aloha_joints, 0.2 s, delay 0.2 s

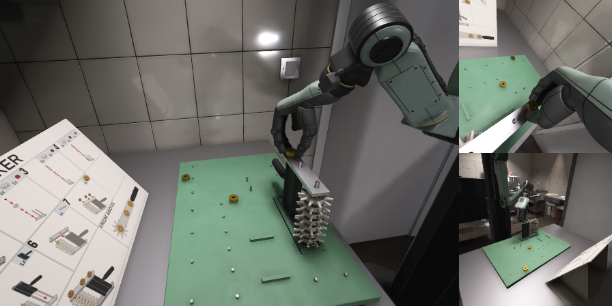R joints -18 1 126 -37 -110 54, 489 18 190, -1 0 -100, 59 -81 0, 21, tips 20 36 148, 31 76 150, 9 76 150, -14 51 68. Torso joints 816. Base. Camera 631 481 422, 2 -89 -46, -100 0 -4
[-0.317, 0.017, 2.204, -0.652, -1.919, 0.934, 0.18, 0.020, 0.036, 0.148, 0.031, 0.076, 0.150, 0.009, 0.076, 0.150, -0.014, 0.051, 0.068, 0.816, 0.000, 0.000, 0.000]

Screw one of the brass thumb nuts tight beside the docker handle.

[-0.288, -0.025, 2.251, -0.579, -1.835, 0.808, 0.23, 0.020, 0.033, 0.148, 0.031, 0.079, 0.149, 0.008, 0.079, 0.150, -0.014, 0.050, 0.069, 0.816, 0.000, 0.000, 0.000]
